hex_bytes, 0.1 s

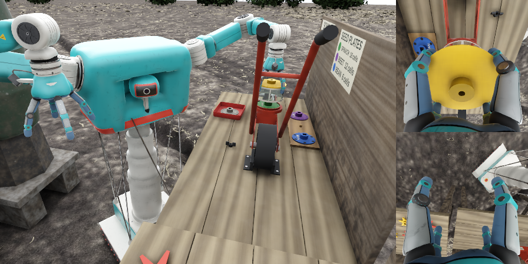R -332 285 563, 0 100 -1, 78 0 63, 126, tips 0 -73 123, 72 0 123, 0 72 123, -72 0 123. L 317 344 1056, 0 100 -1, -86 -1 -51, 116, tips 0 66 124, 65 0 124, 0 -63 124, -64 0 124. Base. Camera 1302, 1 47 88, 100 -1 0

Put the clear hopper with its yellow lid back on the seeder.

8008008008008008000008008008008008008008008008008008008008047FF81C80080080033D800800800800800800800800800800800800800800800
